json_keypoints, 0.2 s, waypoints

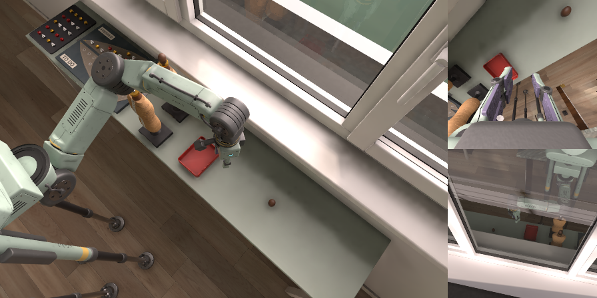R 644 -294 219, -4 6 -100, -51 -86 -3, 38. Base. Camera 435 -530 1006, 26 30 -92, 72 -70 -2
{"arm": {"points": [648.0, -301.2, 339.0, 658.5, -269.4, 220.3, 628.9, -318.8, 218.4]}, "base": [0.0, 0.0, 0.000]}

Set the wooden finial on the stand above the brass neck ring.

{"arm": {"points": [673.0, -397.8, 276.3, 687.5, -367.3, 157.6, 657.1, -416.2, 155.3]}, "base": [-0.1, 0.5, 0.000]}
